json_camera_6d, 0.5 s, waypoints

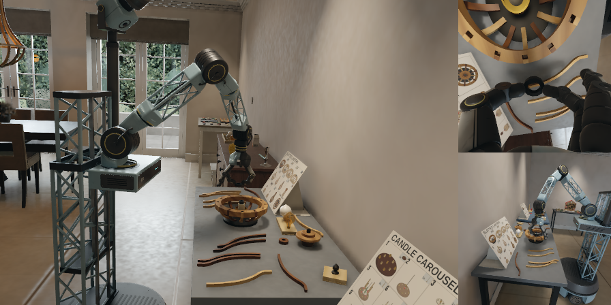R 49 165 1915, -7 98 21, -98 -11 16, 30, tips 0 -29 158, 30 96 176, 0 25 160, -30 94 176. Base. Camera 674, 5 -98 -20
{"arm": {"position": [0.049, 0.165, 1.915], "rotation": [-0.181, 0.193, -0.964, -0.981, -0.107, 0.162], "gripper": 0.030, "thumb": [0.000, -0.029, 0.158], "index": [0.030, 0.096, 0.176], "middle": [0.000, 0.025, 0.160], "ring": [-0.030, 0.094, 0.176]}, "base": [0.000, 0.000, 0.000]}

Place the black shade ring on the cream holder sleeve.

{"arm": {"position": [0.059, 0.188, 1.777], "rotation": [-0.182, 0.185, -0.966, -0.981, -0.107, 0.164], "gripper": 0.016, "thumb": [0.000, -0.025, 0.156], "index": [0.030, 0.095, 0.176], "middle": [0.000, 0.017, 0.157], "ring": [-0.030, 0.094, 0.176]}, "base": [0.000, 0.000, 0.000]}
